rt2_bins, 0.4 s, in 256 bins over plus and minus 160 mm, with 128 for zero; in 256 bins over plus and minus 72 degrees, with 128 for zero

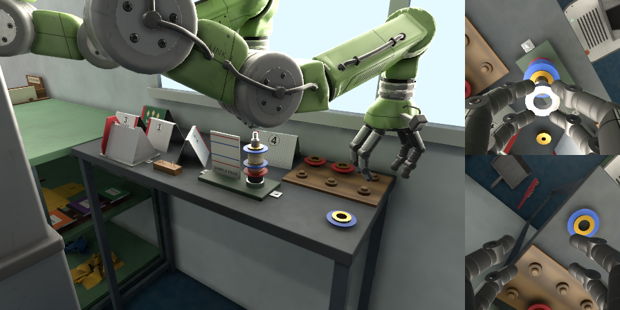R 472 -349 105, 0 0 -100, -71 70 0, 58, tips 19 -37 147, 18 37 147, -18 38 147, -18 -37 147. L 413 -70 176, 0 0 -100, -85 52 0, 16, tips 19 16 146, 18 -16 146, -18 -16 146, -18 16 146. Base. Camera -160 -495 384, 70 61 -38, 65 -76 -3

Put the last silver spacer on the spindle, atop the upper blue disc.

0 128 128 128 128 128 128 136 128 128 128 128 128 128 128 128 128 128 128 128 129 127 110 128 128 128 253 128 128 128 128 128 128 128 128 128 128 128 128 128 128 128
